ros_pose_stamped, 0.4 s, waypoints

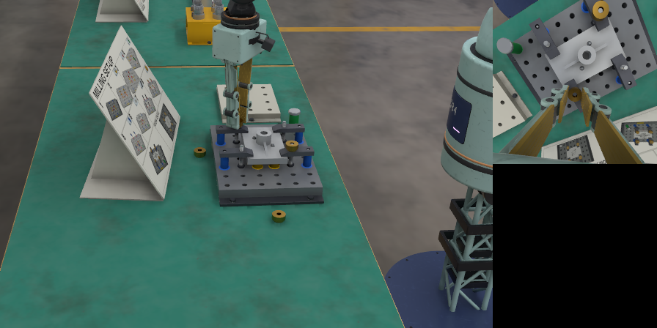R 725 40 100, 0 0 -100, 60 80 0, 29. Camera 902 1644 904, -11 -86 -50, -99 11 3
pose: {position: {x: 0.7251, y: 0.0402, z: 0.0995}, orientation: {x: -0.314, y: -0.949, z: -0.001, w: 0.001}}
gripper: {position: 0.0287}

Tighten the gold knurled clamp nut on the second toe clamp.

pose: {position: {x: 0.7253, y: 0.0397, z: 0.0985}, orientation: {x: -0.602, y: -0.798, z: -0.001, w: 0.001}}
gripper: {position: 0.0000}
